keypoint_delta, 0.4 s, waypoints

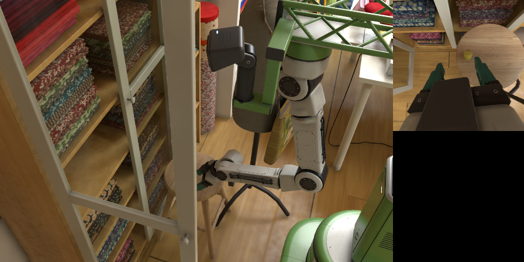R -6 1353 1052, -61 77 17, 19 -6 98, 75. Camera 1929, 0 71 71, 100 1 0

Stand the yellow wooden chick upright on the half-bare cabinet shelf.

R517527530489490502503502499
